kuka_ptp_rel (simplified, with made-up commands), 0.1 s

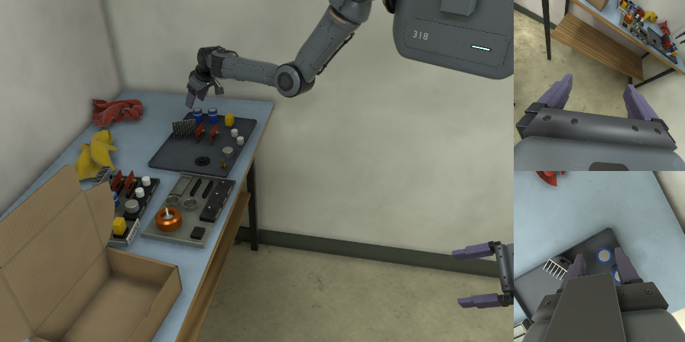R joints 10 25 90 66 16 -64 -23, 85 -868 101, 4 -44 -90, -100 -8 0, 57. L joints 15 70 -58 108 -20 17 -124, 380 208 154, 29 -80 -52, -83 -48 29, 94. Torso joints 598. Base. Camera 1125 301 921, -61 -52 -60, -63 78 -4

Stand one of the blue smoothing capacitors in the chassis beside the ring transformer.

R: PTP_REL {A1 0.00, A2 0.45, A3 0.30, A4 -1.05, A5 -0.32, A6 0.65, A7 0.05}
L: PTP_REL {A1 -0.02, A2 -0.07, A3 -0.02, A4 0.02, A5 0.03, A6 -0.06, A7 -0.01}
